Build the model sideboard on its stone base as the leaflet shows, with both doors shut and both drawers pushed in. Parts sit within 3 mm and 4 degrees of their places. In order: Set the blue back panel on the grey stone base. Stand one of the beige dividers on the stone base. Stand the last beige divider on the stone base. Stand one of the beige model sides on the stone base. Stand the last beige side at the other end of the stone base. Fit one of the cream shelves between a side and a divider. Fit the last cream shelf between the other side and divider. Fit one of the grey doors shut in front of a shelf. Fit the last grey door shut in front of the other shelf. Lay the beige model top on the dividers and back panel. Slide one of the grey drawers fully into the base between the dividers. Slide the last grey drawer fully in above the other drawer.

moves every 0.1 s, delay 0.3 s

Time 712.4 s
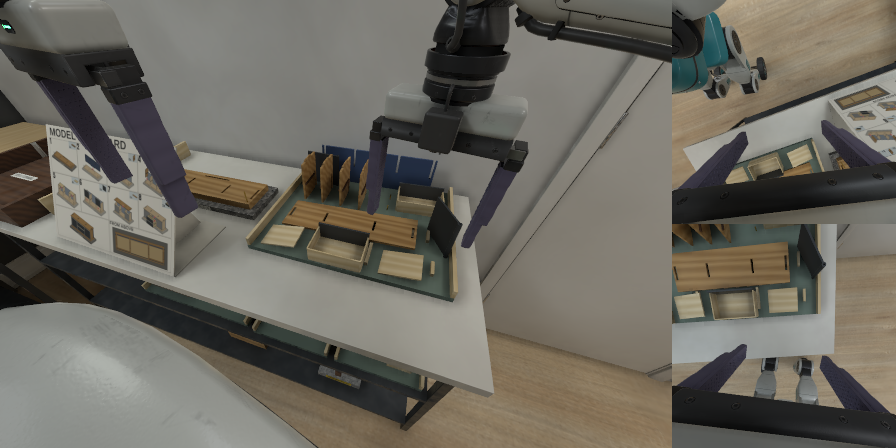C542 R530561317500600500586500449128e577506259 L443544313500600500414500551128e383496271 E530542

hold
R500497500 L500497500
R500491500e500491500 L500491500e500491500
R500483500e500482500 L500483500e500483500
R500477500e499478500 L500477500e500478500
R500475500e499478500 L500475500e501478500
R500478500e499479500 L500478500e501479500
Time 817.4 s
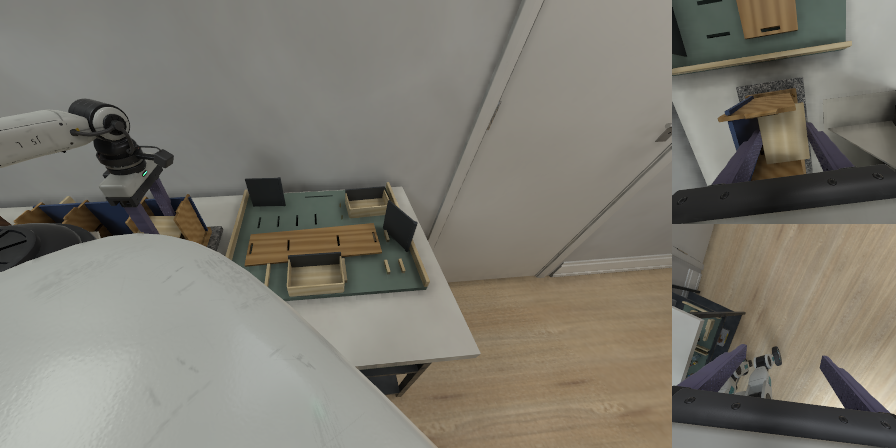C545 R614564212500600500537500407128e606528144 L393613356496600499509500400075e377534285 E543545

L500504500
hold
hold
L500502500500500500510
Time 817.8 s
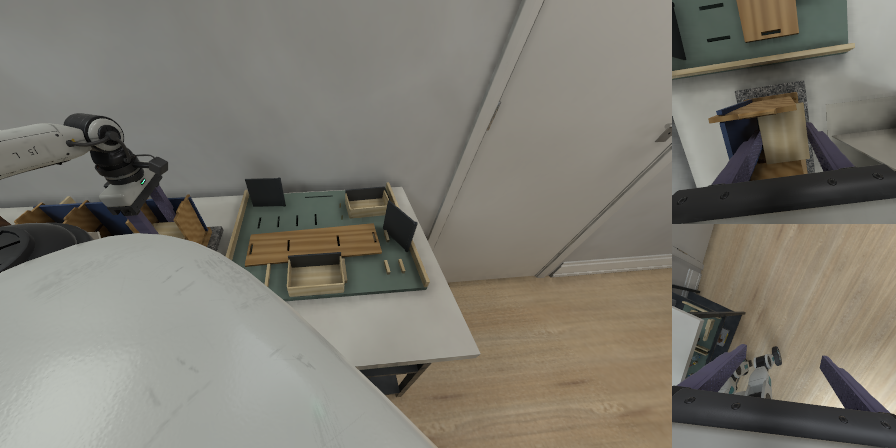C545 R614564212500600500537500407128e606528144 L393616356500600500509500400075e377535284 E543545

L500502500500500500506
hold
L500501500
L500499500
L500497500506500501500
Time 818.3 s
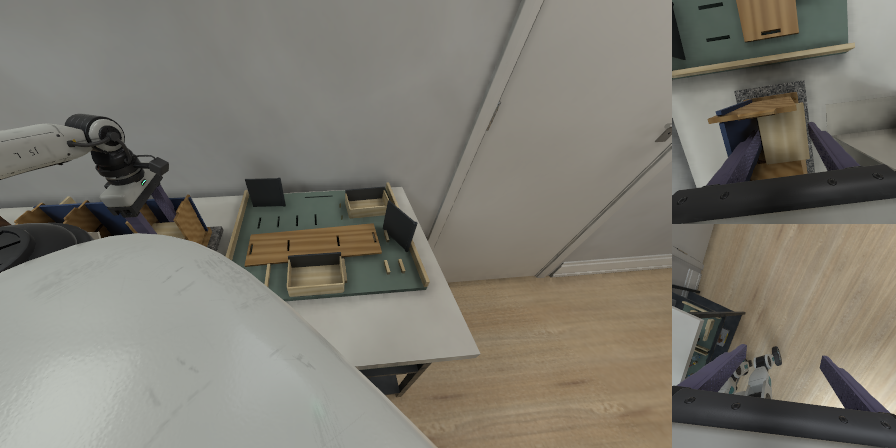C545 R614564212500600500537500407128e606528144 L393617356500600500509500400081e377535284 E543545

L500496500511500501500
L500494499513500501500
L500495500513500501490
L500497503
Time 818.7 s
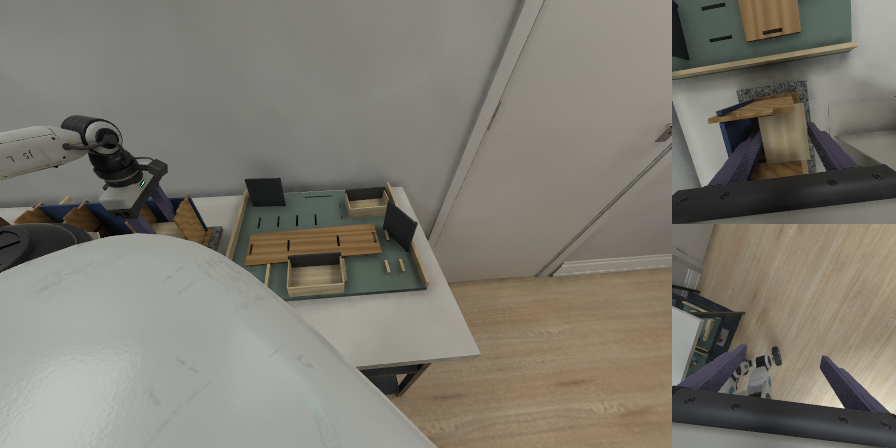C545 R614564212500600500537500407128e606528144 L393616356499600509509509401081e376534278 E543545

L500500506502500500479
L500502509
L499502507e500506505
L499500504e500503502
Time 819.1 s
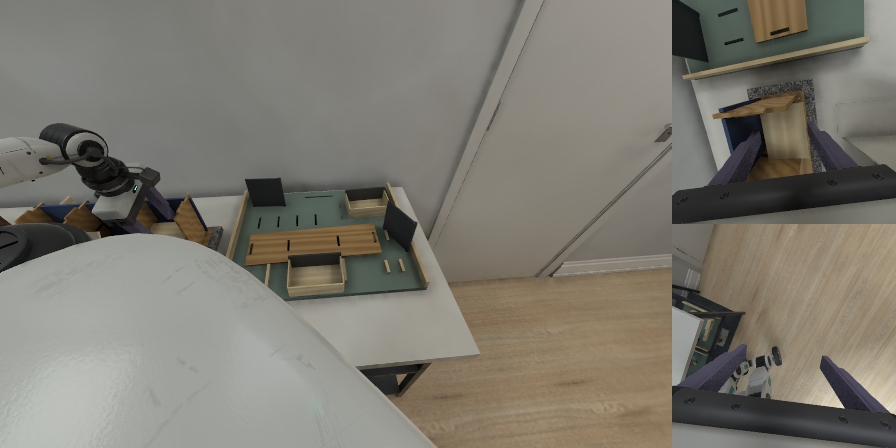C545 R614564212500600500537500407128e606528144 L393614357498598521509521403060e375535272 E543545

Le500500501
hold
hold
hold
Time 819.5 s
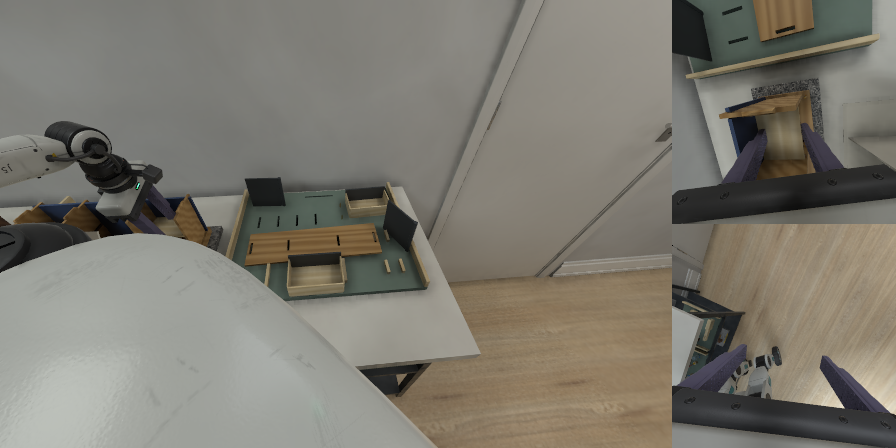C545 R614563212500600500537500407128e606528144 L392614359498598521509521403060e375535274 E543545

hold
hold
L499500500
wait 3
L501498498
L501494496
L501485495497500499500
L500476495493500499500
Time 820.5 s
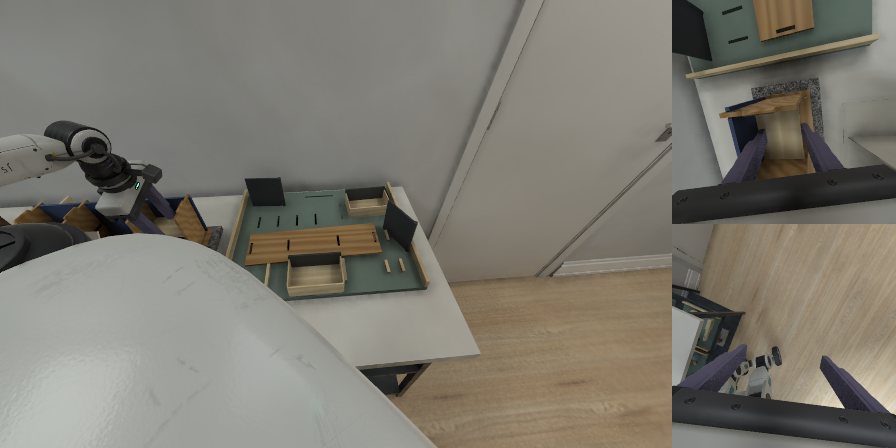C545 R614563212500600500537500407128e606528144 L392614359498598521509521403060e375535273 E543545

L500467494490500499500e502493515
L501460493488500499500e503491518
L502458494490500499500e503490516
L504460496493500499500e503492514
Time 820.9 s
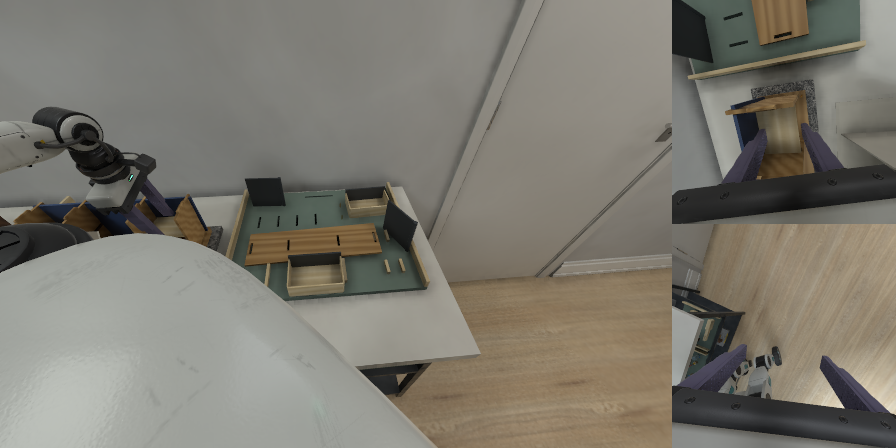C545 R614564212500600500537500407128e606527144 L393606357499599514509514401060e376533276 E543545

L513473499496503500500e503495513
L525488501498506501500e503497513
L540498503500508500500e504500517
L552504504500510500500e505502521
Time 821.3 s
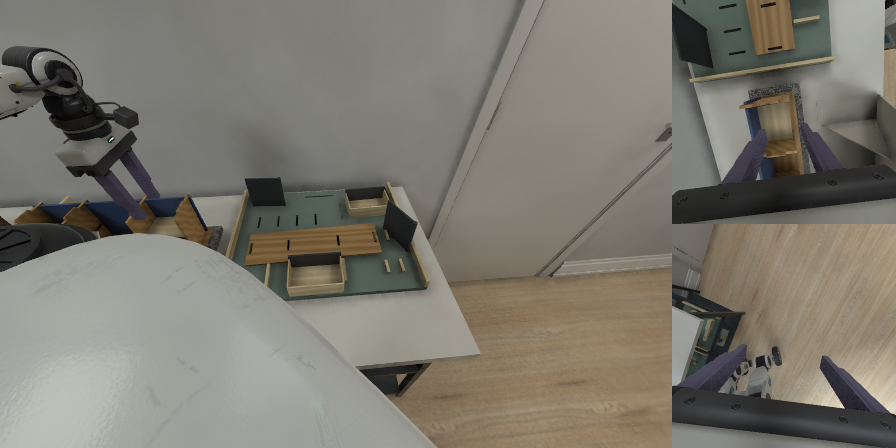C545 R614564212500600500537500407128e606528144 L394588355501600501509501400060e377529282 E543545

L557507505500512500500e508503528
L559507505500513500500e511505533
L559507505500512499500e515506537
L559506505500512499500
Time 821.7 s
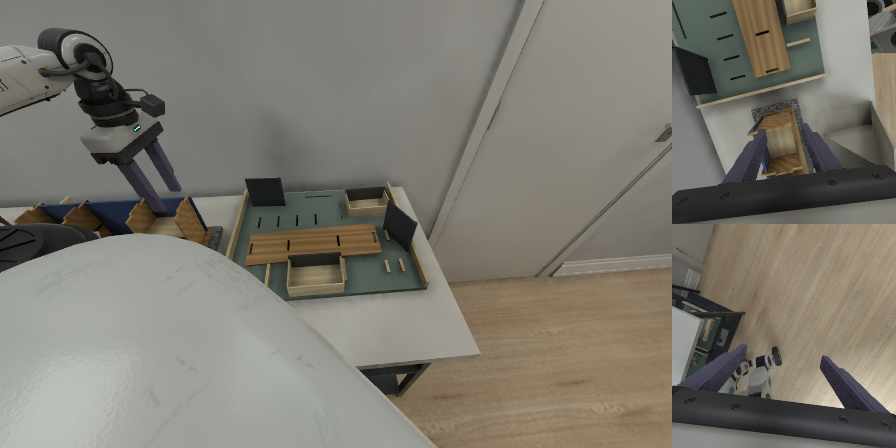C545 R614564212500600500537500407128e606528144 L413588356500600501494501400060e380530292 E543545

L559506505500512499500
L559507505500512499500
L558507505500513500500
L558506505500513500497
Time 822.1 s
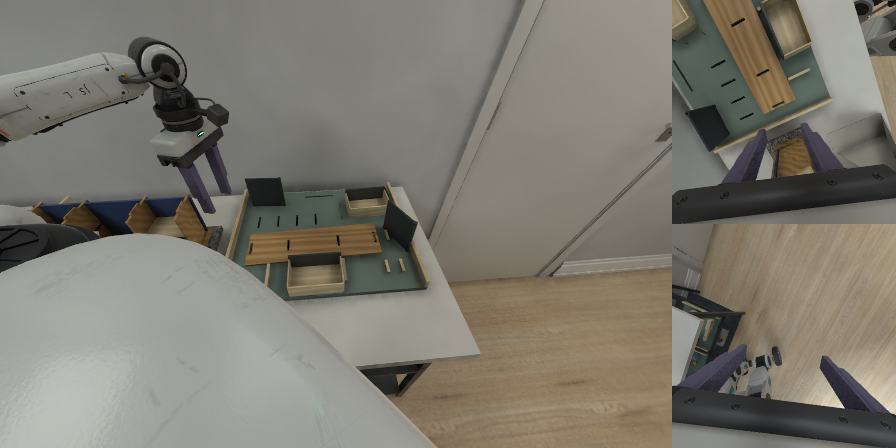C545 R614563212500600500537500407128e606528144 L440591358500600500475500403060e388532309 E543545

L559507505500512499500
L559507505500512499500
L558506505500512499494e545509531
L559506506501512499488
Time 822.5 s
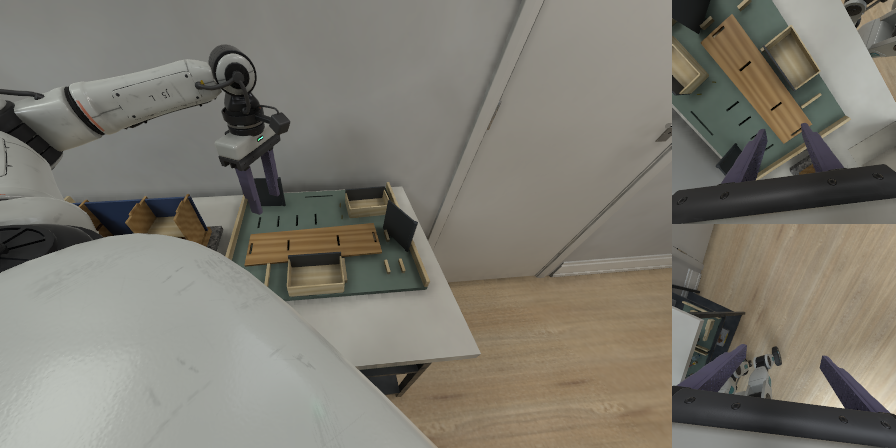C545 R614563212500600500537500407128e606528144 L466594361500600500457500410060e404538327 E543545

L559506505501513499500
L559507505501513500494
L559507505501512500500
L559507505500512499494
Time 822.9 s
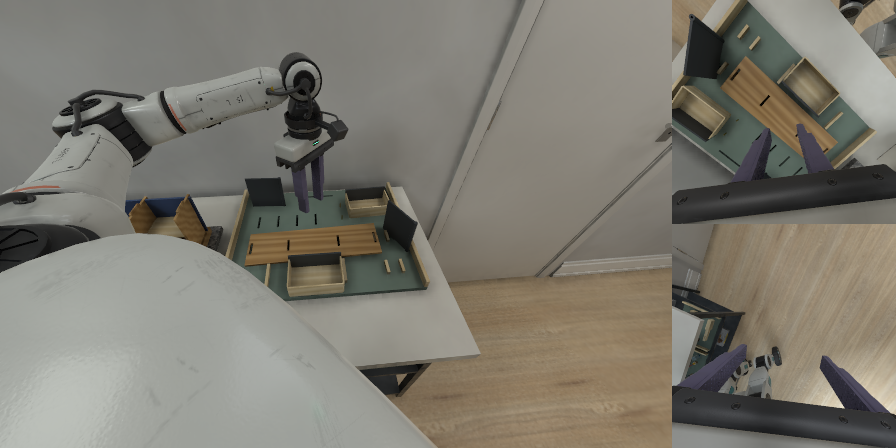C545 R614564212500600500537500407128e606528144 L493597363500600499441500419045e426542339 E543545

L558506506500512499500
L557506506501512499495
L555506505501512499500
L550506505501511499500
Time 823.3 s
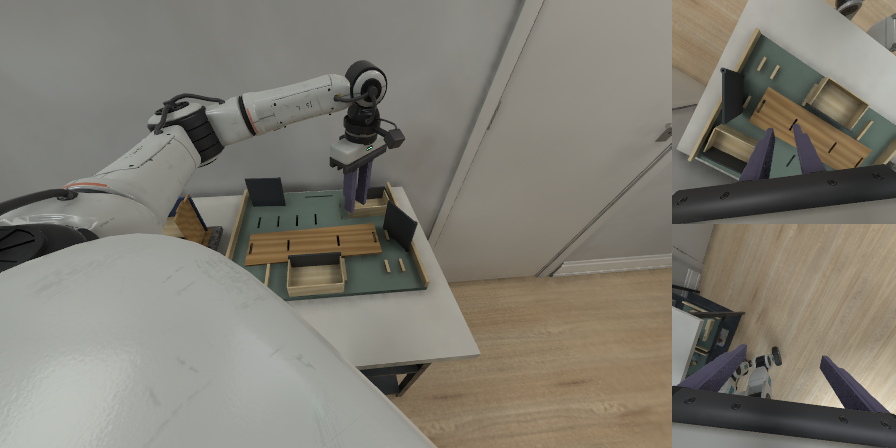C545 R614564212500600500537500407128e606528144 L519600365500600499426499432033e452545344 E543545

L538505504501508499500
L525503503501505499500
L512501503
L503500502501501499497
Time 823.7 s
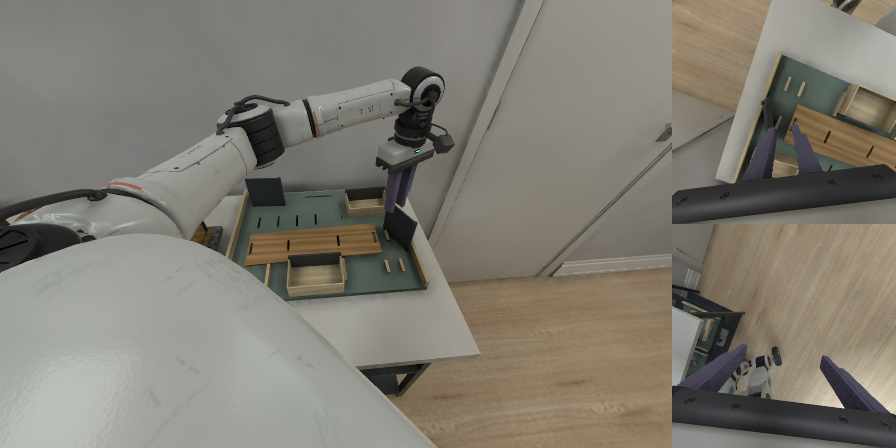C545 R614564212500600500537500407128e606528144 L542602366499600499416499446028e474544341 E543545

L500500501501500500497
hold
L500500500500500500500
L499500500
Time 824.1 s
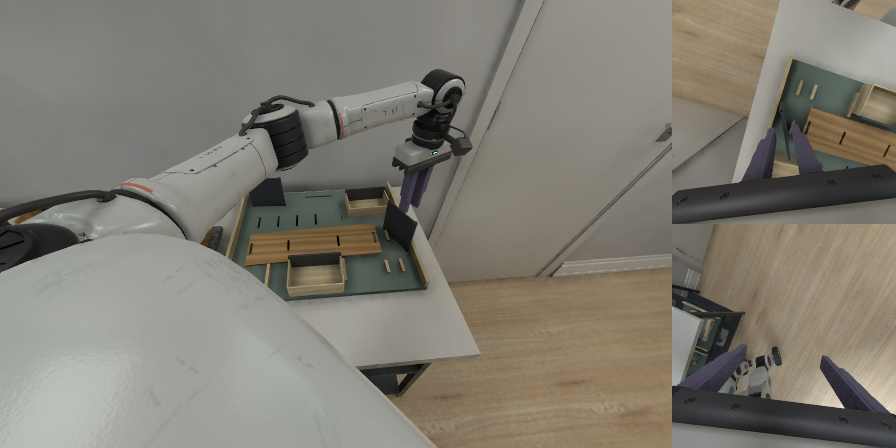C545 R614564212500600500537500407128e606528144 L547603367500600500414500449028e477544340 E543545

hold
hold
hold
L501511500
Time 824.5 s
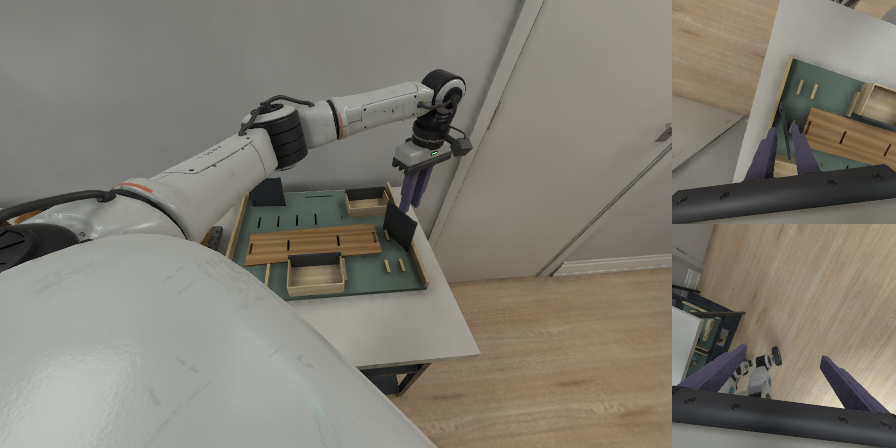C545 R614564212500600500537500407128e606528144 L547603367500600500414500449025e477544340 E543545

L501522499
L500527499
L500527500500499500500
L500524501
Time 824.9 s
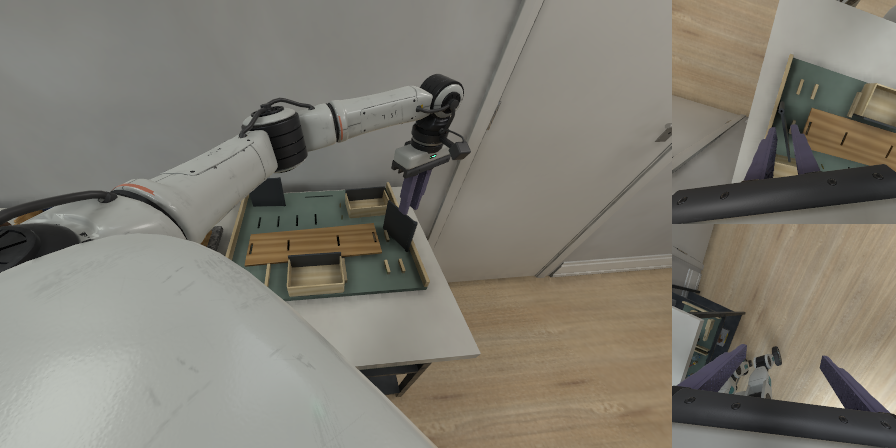C545 R614564212500600500537500407128e606528144 L547608367500600500414500449025e477546340 E543545

L500519500
L500511500
hold
hold
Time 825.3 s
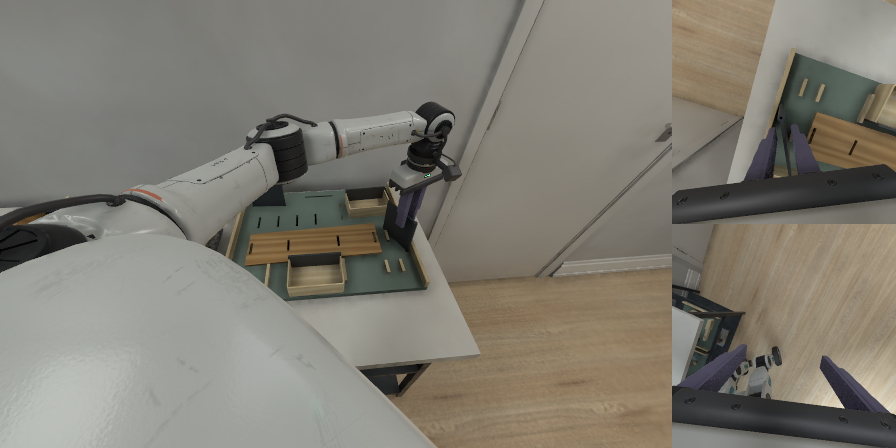C545 R614564212500600500537500407128e606528144 L547618367500600500415500448025e477551339 E543545

L500500500500500500475
hold
hold
hold
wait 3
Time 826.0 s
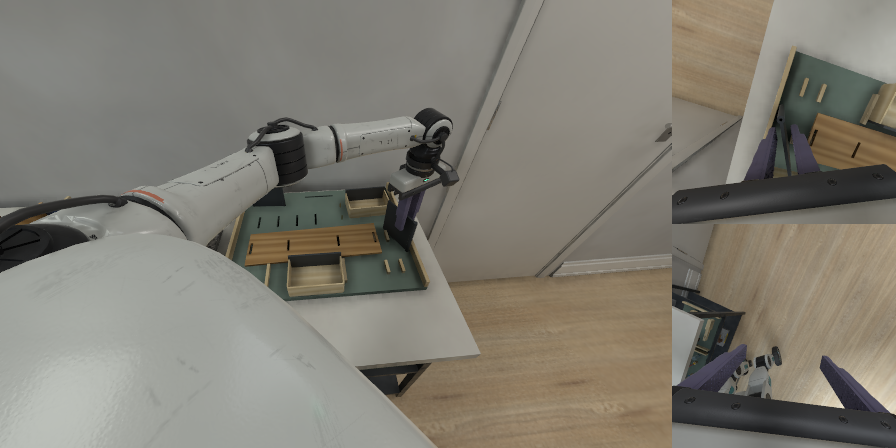C545 R614564212500600500537500407128e606528144 L547619367500600500415500448007e477551339 E543545

hold
L500491500
L500481500
L500470500
L498465499
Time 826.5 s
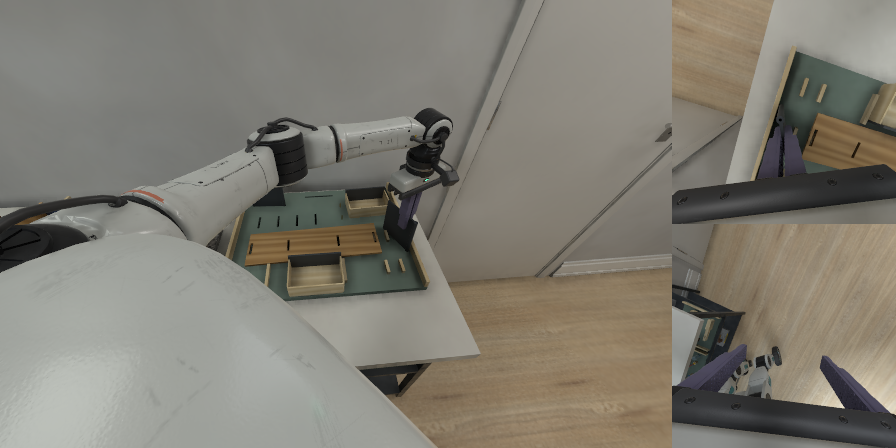C545 R614564212500600500537500407128e606528144 L547618367500600500415500448004e477550339 E543545

L490471496500498500500
L478481493500495500500
L464489489499492500500
L452493485499490500500
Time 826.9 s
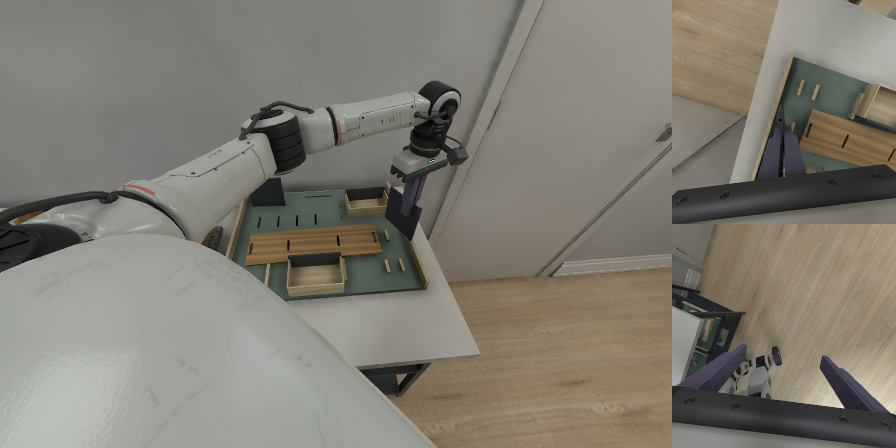C545 R614564212500600500537500407128e606528144 L545605366500600500415500447004e474545341 E543545

L446495483499488501500
L444495482499488501500
L444495482499488501500
L443496482498487501500
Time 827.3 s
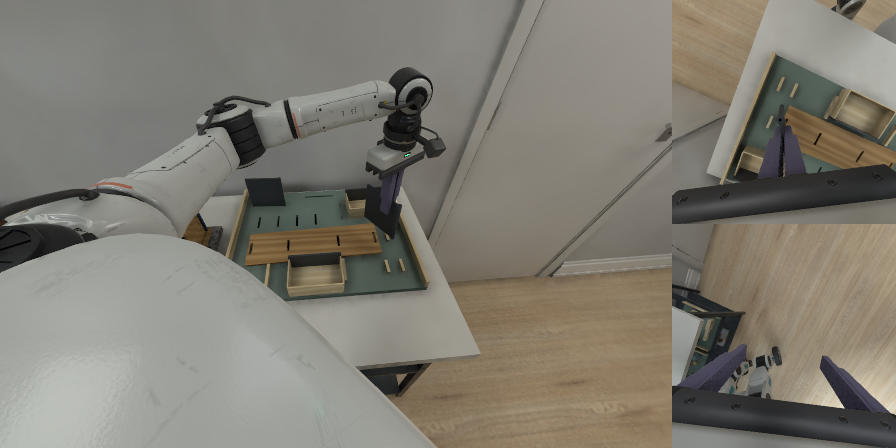C545 R614564212500600500537500407128e606528144 L526601360501600501424501435004e453545344 E543545

L443496483498487501500
L443495485499488500500
L443495487499488500500
L442495488499487501500
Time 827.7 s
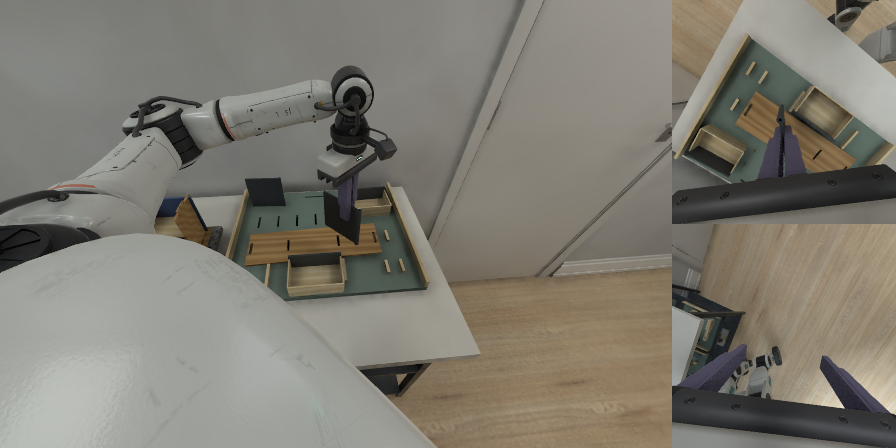C545 R614564212500600500537500407128e606528144 L500598353500600500438501421004e427544340 E543545

L442495490499487501500
L442495492499487501500
L442495493499488501500
L442494495500488500500e461486451
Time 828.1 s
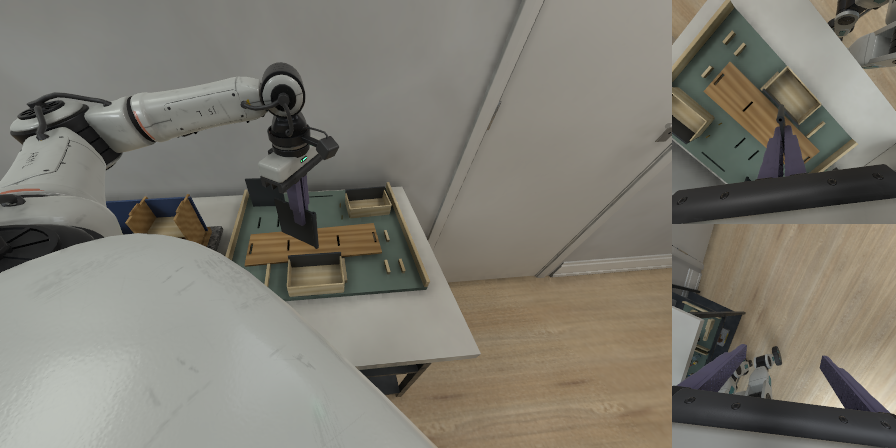C545 R614564212500600500537500407128e606528144 L475596348501600500454501411004e403538326 E543545

L442494497500487500500e467490450
L441495499499487501500
L441495500499488501500
L442495501500488501500
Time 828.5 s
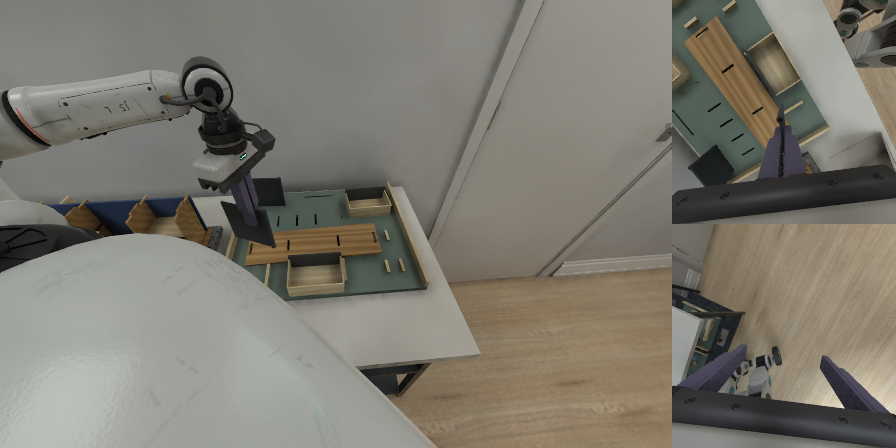C545 R614564212500600500537500407128e606528144 L449593345501600500472501404004e385531305 E543545

R500500500 L442495501500488501500
L442495501500488501500e492498466
L445495502500488501500e494501472
L450495502500490501500
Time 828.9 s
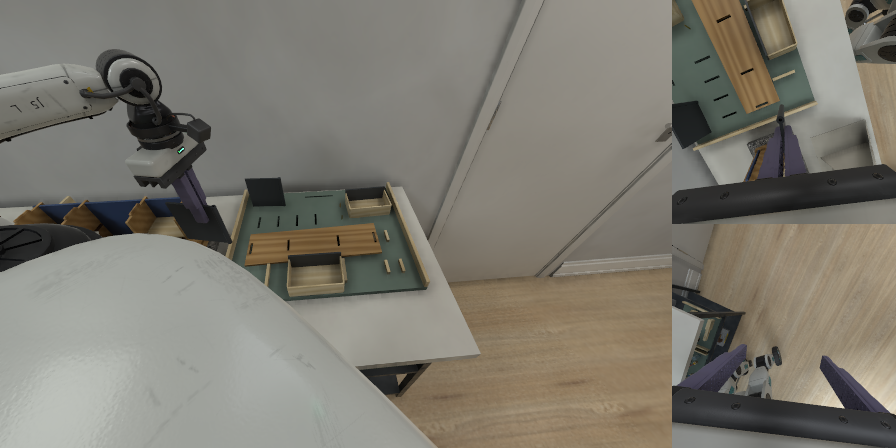C545 R614564212500600500537500407128e606528144 L423591345501600500491500400004e378527285 E543545

L462496501500492501500
L475498500500494501500
L488499500
hold
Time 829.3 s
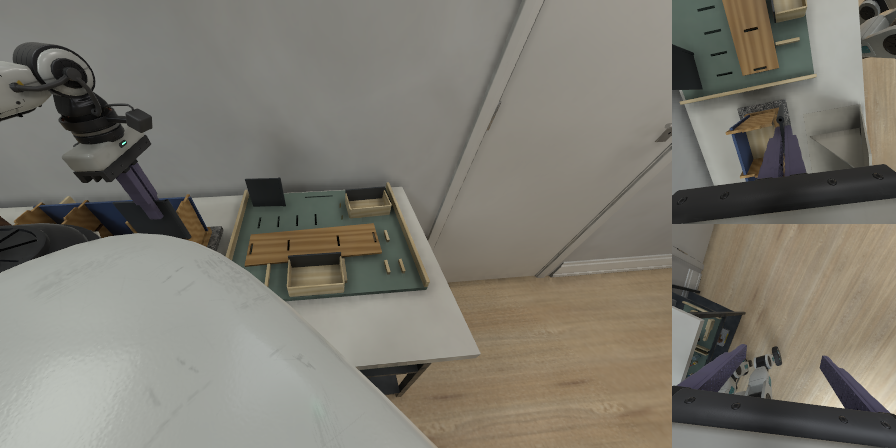C545 R614564212500600500537500407128e606528144 L401590346501600500507500400004e376527275 E543545

hold
hold
hold
L500508504
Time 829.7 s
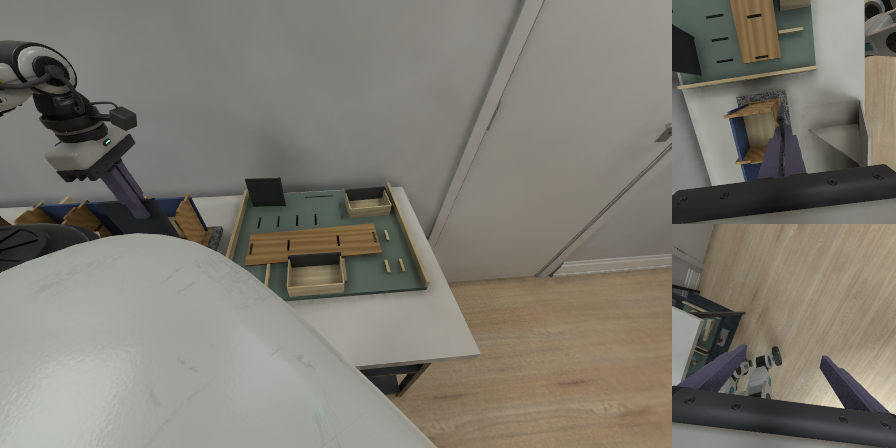C545 R614564212500600500537500407128e606528144 L398589346500600500509500400004e376527274 E543545

L500517508
L500520509
L499520508
L500517504
L500513501e499506499
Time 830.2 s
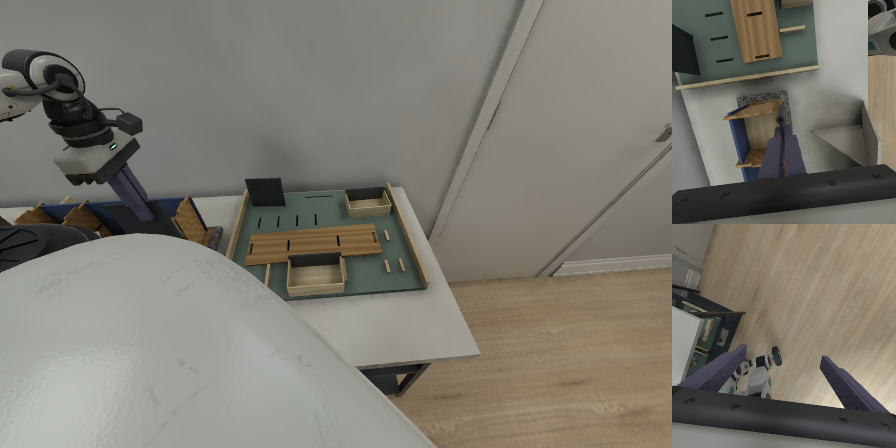C545 R614564212500600500537500407128e606528144 L398594348500600499509499400004e376528277 E543545

L500509501
L500507500
L500507500
L500509500
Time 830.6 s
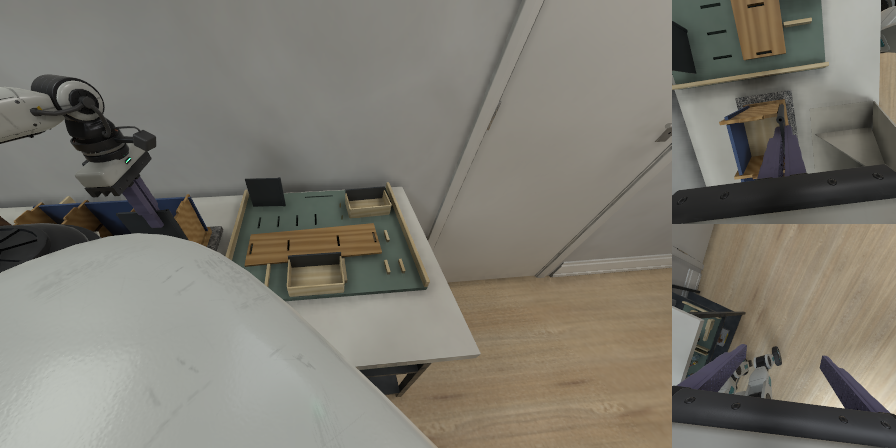C545 R614564212500600500537500407128e606528144 L398601350500600500509500400004e376529278 E543545

L500514501
L500519500
L500517500
L500512501
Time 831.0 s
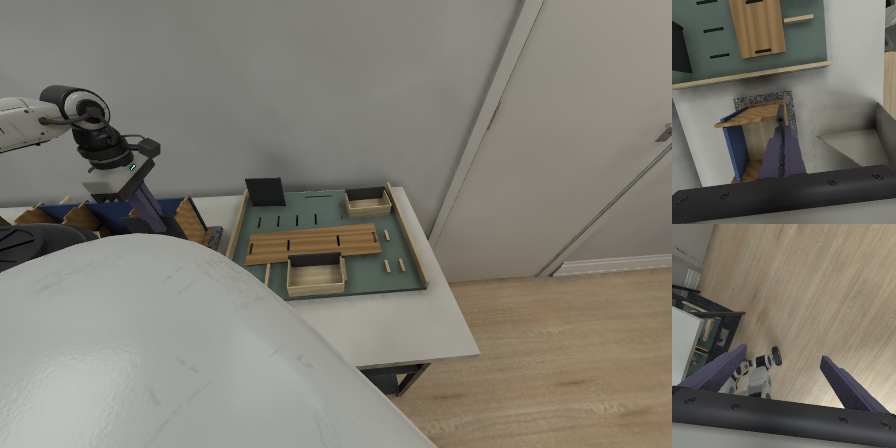C545 R614564212500600500537500407128e606528144 L398605350500600500509500400004e376530279 E543545

L500506501
hold
hold
L500500500
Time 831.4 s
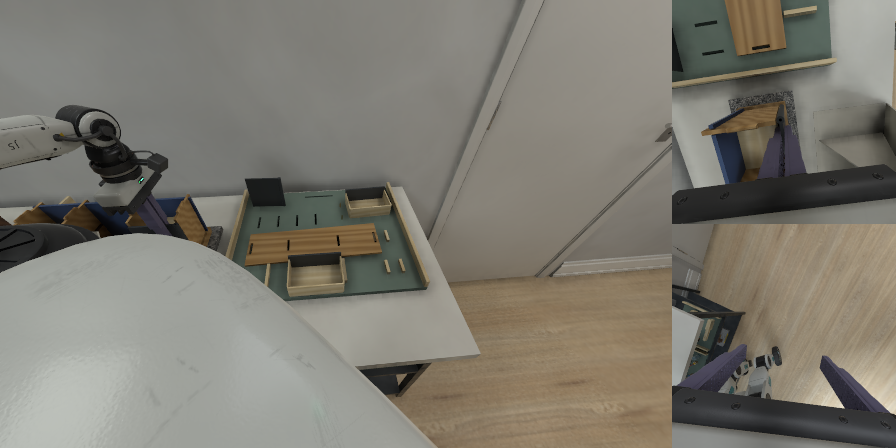C545 R614564212500600500537500407128e606528144 L398612350500600499509499400004e377530280 E543545

hold
hold
hold
L500500501500500500519
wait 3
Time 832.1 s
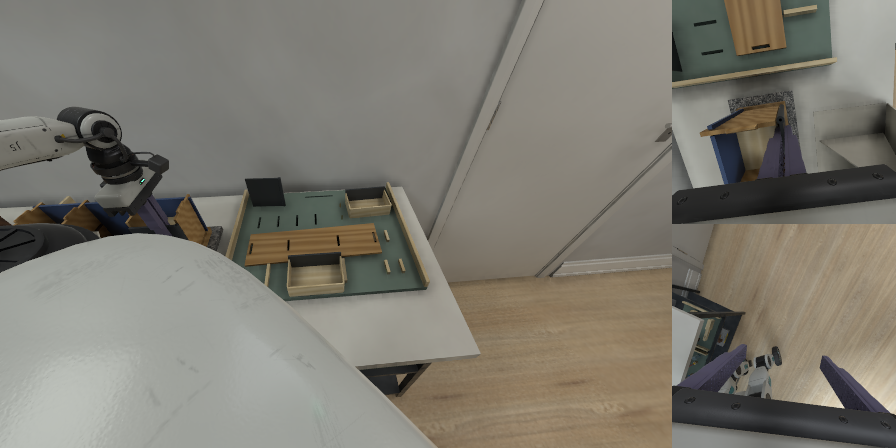C545 R614564212500600500537500407128e606528144 L398612350500600499509499400004e377530280 E543545

hold
L500491499
L500478499
L500466500
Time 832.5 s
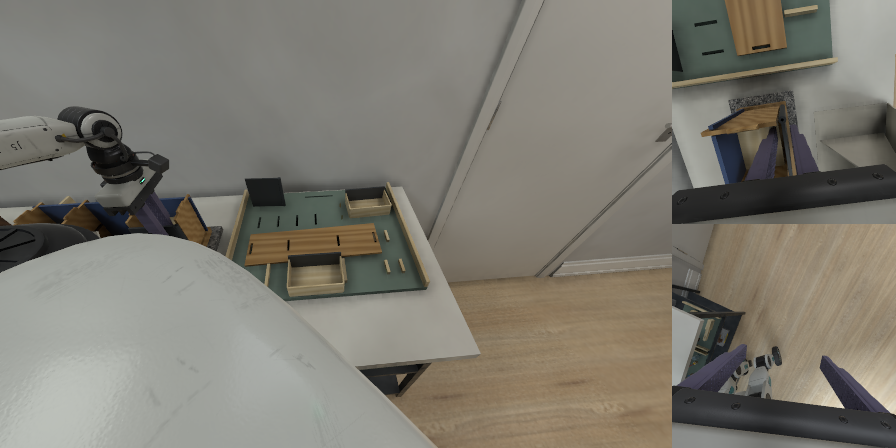C545 R614564212500600500537500407128e606528144 L398612350500600500509500400023e377530280 E543545

L500458500e500496497
L501458502
L503464504
L511480513500500500500
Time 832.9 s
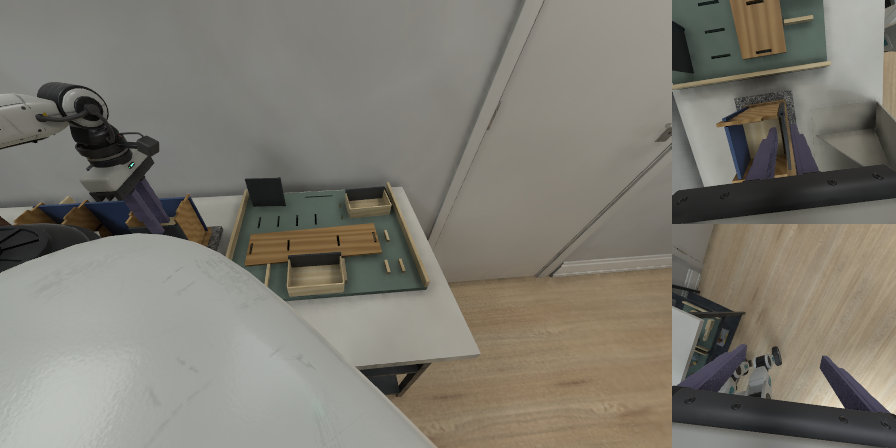C545 R614564212500600500537500407128e606528144 L398598350500600500509500400023e377528278 E543545

L521497525
L529507536
L534511542500501500500e515510549
L536513544
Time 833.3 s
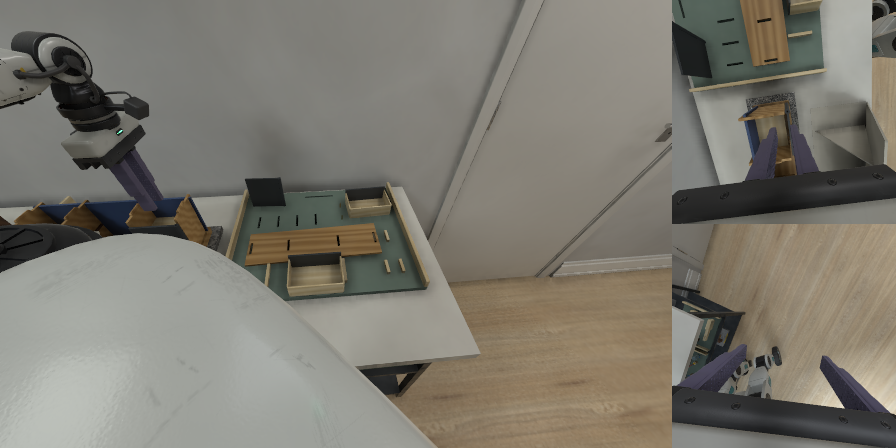C545 R614564212500600500537500407128e606528144 L403588356500600500509500400023e378526285 E543545

L537513545501501500500
L537513545501501500500
L537512545501502500503
L537512545
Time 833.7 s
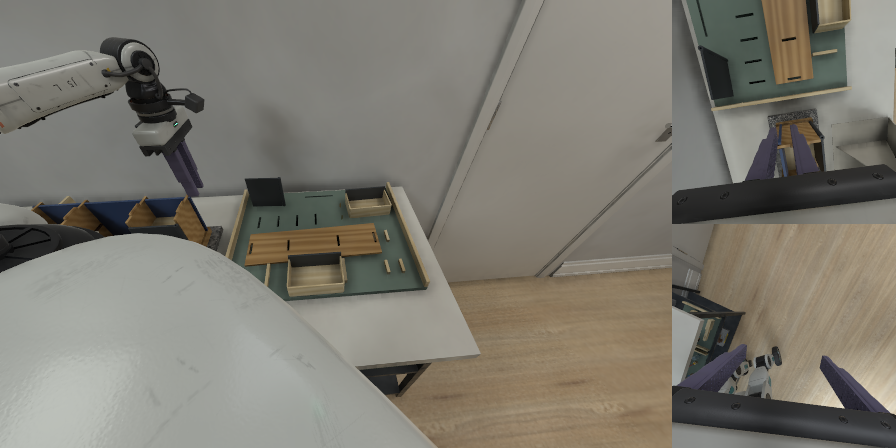C545 R614564212500600500537500407128e606528144 L419593375500600499508499400023e387531307 E543545

L537512545
L535512543502501501500
L532511541e546510531
L525508532502501500500
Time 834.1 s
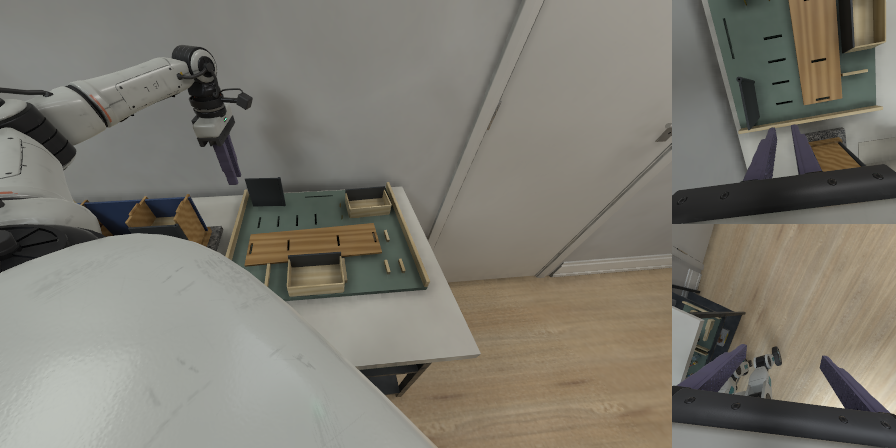C545 R614564212500600500537500407128e606528144 L435599395501600499506499400026e404539327 E543545

L517505522
L508503512
L502500505
hold
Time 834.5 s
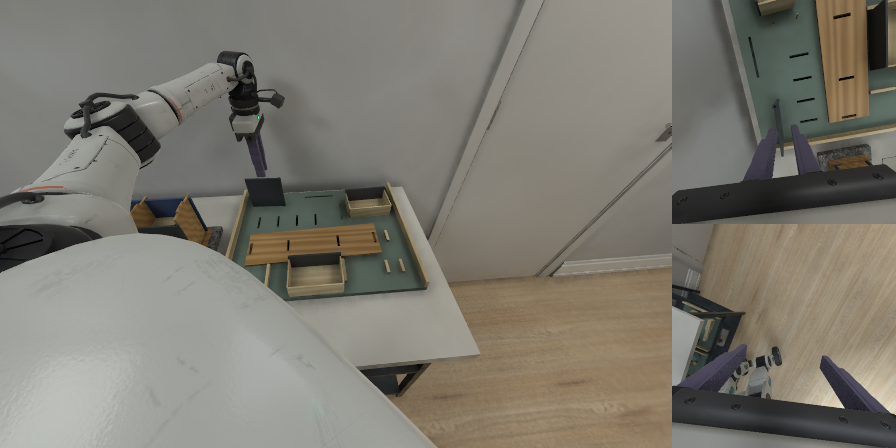C545 R614564212500600500537500407128e606528144 L447603408500600500505500400026e421542338 E543545

hold
L500511501500501500500
L500522501
L500527500
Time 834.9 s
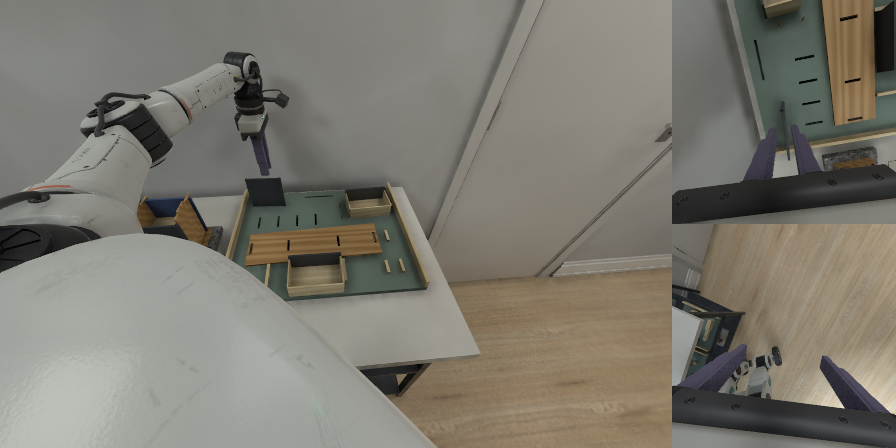C545 R614564212500600500537500407128e606528144 L448603409500600501505501400026e423542338 E543545

L500526500
L500523500500500500500
L500520500
L500511500
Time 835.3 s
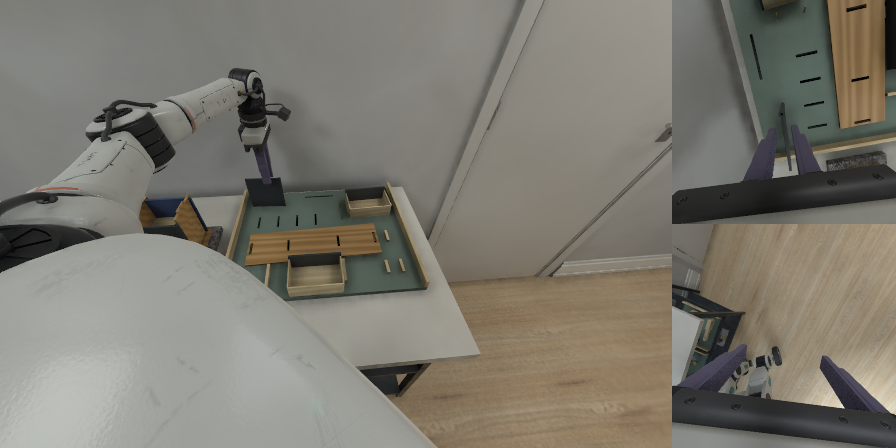C545 R614564212500600500537500407128e606528144 L448614410500600500504500400026e423546338 E543545

hold
hold
L500500500500500500474
hold
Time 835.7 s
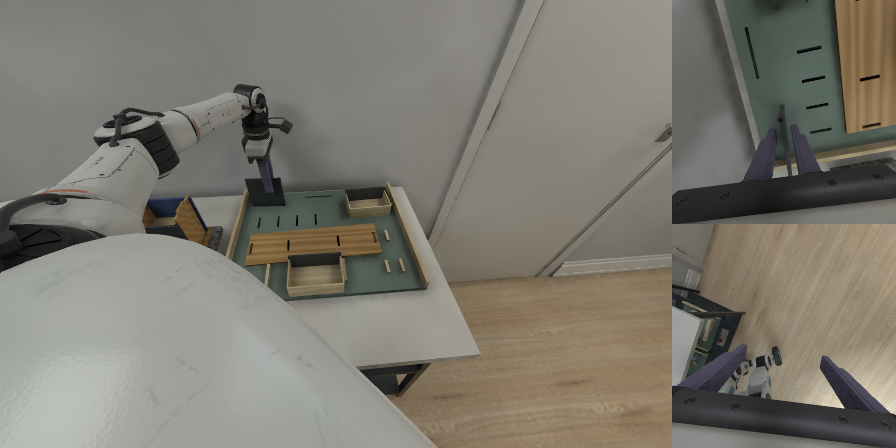C545 R614564212500600500537500407128e606528144 L448619409500600500504500400026e424547338 E543545

hold
hold
hold
hold
hold
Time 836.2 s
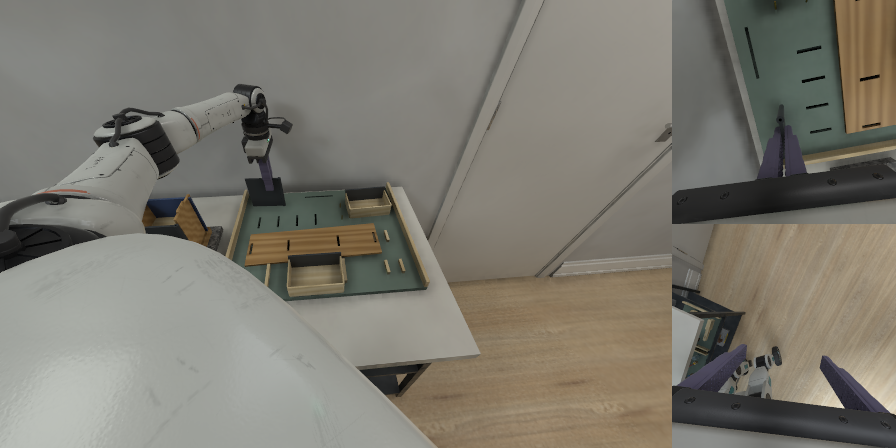C545 R614564212500600500537500407128e606528144 L448619409500600500504500400004e424547338 E543545

hold
L500491500
L500480500
L500468500
L500458500
L500449500
L500443500
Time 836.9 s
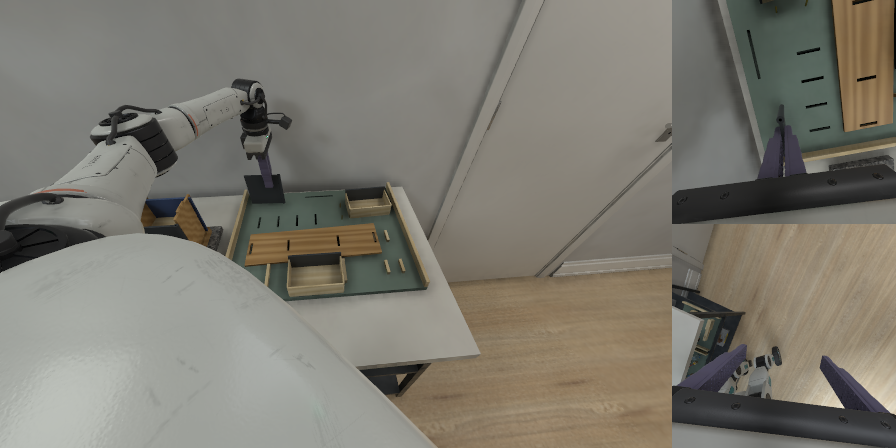C545 R614564212500600500537500407128e606528144 L447613409500600500504500400004e423545338 E543545

L498442498
L494446495499498501500
L486461490500487501500
L480477485500474500500
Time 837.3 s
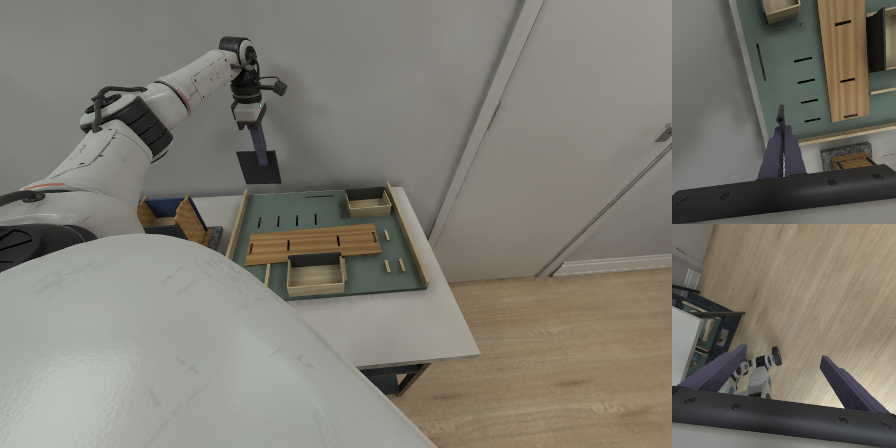C545 R614564212500600500537500407128e606528144 L447590410500600501504501400004e425537339 E543545

L471489479499465500500
L466497474499460500500
L464500473500458500500
L463500473500457499500
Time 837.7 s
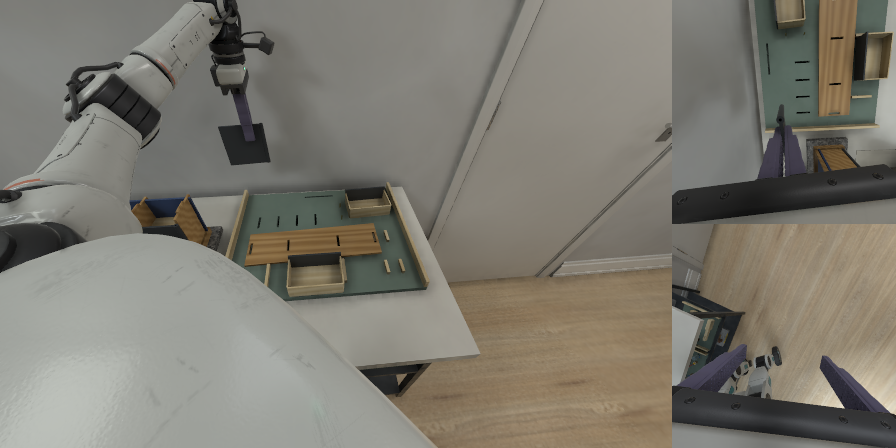C545 R614564212500600500537500407128e606528144 L440574404500600501531501405004e418534336 E543545

L462500474499457499500
L461500476499458500500
L461500480499458500500
L460500482499458500500
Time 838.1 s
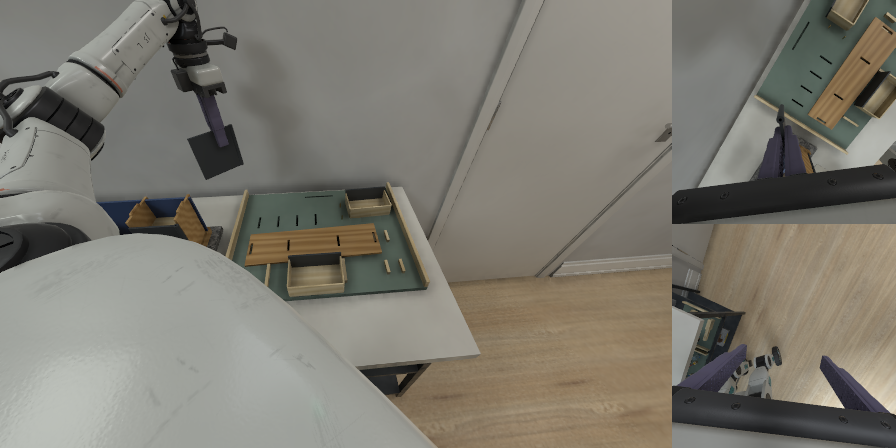C545 R614564212500600500537500407128e606528144 L424574392500600501582501443004e401535324 E543545

L458500485500458500500e483502482
L457500488500458500500
L456500490500458500500
L455500492500458501500e492492488
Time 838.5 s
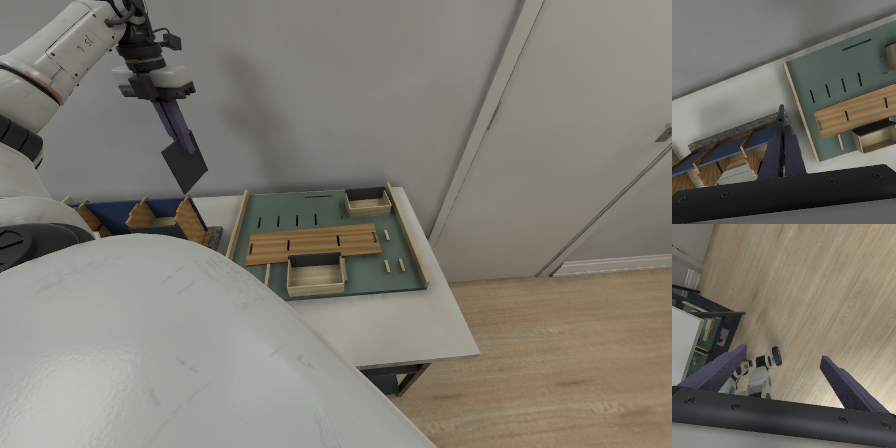C545 R614564212500600500537500407128e606528144 L406574383500600500600500505004e391535314 E543545

L455500494500458501500e493484487
L455500495500458500500e496481491
L457499496500460500500e500483496
L461499497500464501500
